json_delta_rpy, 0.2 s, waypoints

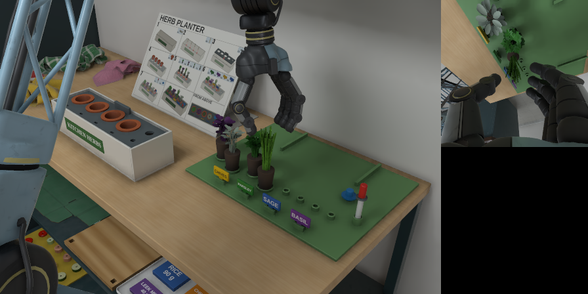R 693 -197 189, -12 -16 -98, 59 -80 6, 56, tips 0 -40 176, 30 39 178, 0 39 178, -30 38 178. Base. Camera -190 -374 662, 81 27 -51, 31 -95 0

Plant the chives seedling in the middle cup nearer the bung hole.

{"arm": {"position": {"x": -1.2, "y": -2.5, "z": -24.1}, "grip": 0.36, "index": {"index_x": 0.0, "index_y": -0.3, "index_z": 0.0}, "middle": {"middle_x": 0.0, "middle_y": 0.1, "middle_z": 0.0}, "ring": {"ring_x": 0.0, "ring_y": -0.3, "ring_z": 0.0}}}
